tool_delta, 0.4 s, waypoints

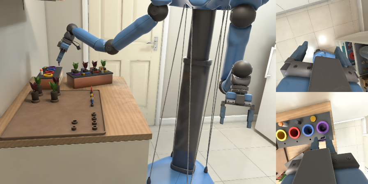R -520 353 1605, -41 91 -9, -20 1 98, 26. L 420 418 873, -9 93 -36, -97 1 25, 94. Base. Camera 495, 2 33 94, 100 -5 0

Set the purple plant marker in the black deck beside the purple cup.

R497507512499500500496 L500500500
